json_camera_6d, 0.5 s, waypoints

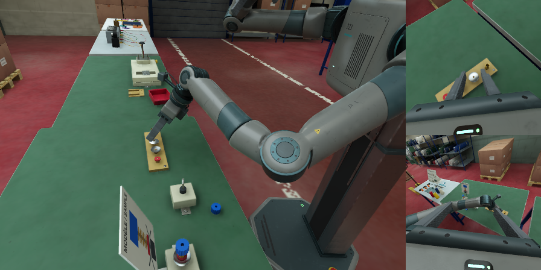R 151 -389 672, -49 81 -33, -69 -12 72, 128. L -175 -6 806, -58 61 54, 22 -51 83, 45. Camera 496, 6 -84 -54
{"right": {"position": [0.151, -0.389, 0.672], "rotation": [-0.536, -0.578, -0.615, -0.687, -0.124, 0.716], "gripper": 0.128}, "left": {"position": [-0.175, -0.006, 0.806], "rotation": [-0.783, -0.601, -0.160, 0.223, -0.512, 0.829], "gripper": 0.045}}

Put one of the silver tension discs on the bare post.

{"right": {"position": [0.151, -0.389, 0.672], "rotation": [-0.535, -0.579, -0.616, -0.688, -0.125, 0.715], "gripper": 0.128}, "left": {"position": [-0.177, 0.013, 0.816], "rotation": [-0.783, -0.600, -0.161, 0.223, -0.513, 0.829], "gripper": 0.045}}
